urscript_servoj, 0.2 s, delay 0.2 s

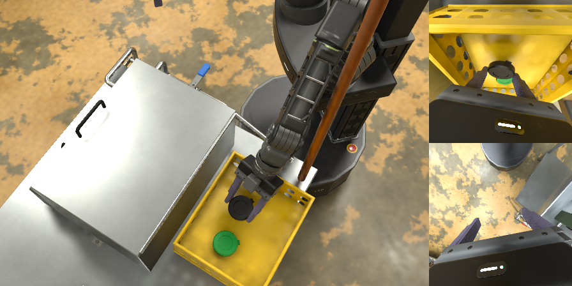R joints -17 24 -11 78 -16 81 11, 549 -198 1068, 0 0 -100, 0 100 0, 110. L joints -58 20 -103 119 26 20 -30, 458 520 979, 45 30 -84, -55 83 0, 66. Torso joints 538. Camera 593 862 2167, -8 -41 -91, -97 23 -1
servoj([-0.3049, 0.4265, -0.1866, 1.3651, -0.2740, 1.4092, 0.1841]) # right
rq_move(0) # right
servoj([-1.0178, 0.3434, -1.7985, 2.0806, 0.4549, 0.3578, -0.5153]) # left
rq_move(101) # left
set_torso([0.538])

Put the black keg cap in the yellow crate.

servoj([-0.3046, 0.4276, -0.1868, 1.3636, -0.2738, 1.4107, 0.1838]) # right
servoj([-0.8357, 0.3210, -1.6108, 2.1013, 0.4515, 0.2720, -0.4999]) # left
rq_move(64) # left
